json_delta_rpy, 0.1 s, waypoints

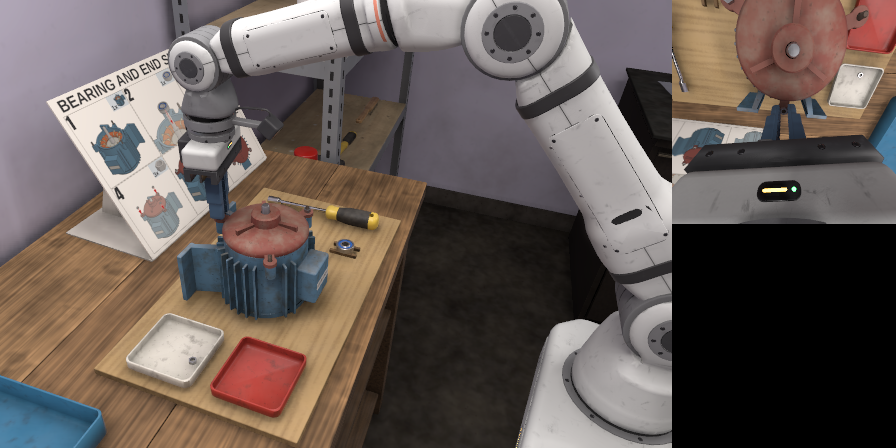R 671 99 155, -1 0 -100, -32 95 0, 10. Camera 227 622 602, 35 -74 -57, -89 -46 5

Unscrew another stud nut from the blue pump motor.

{"arm": {"position": {"x": 0.1, "y": -0.3, "z": 0.0}, "rotation": {"roll": 0.0, "pitch": 0.0, "yaw": 0.1}, "grip": 0.00}}
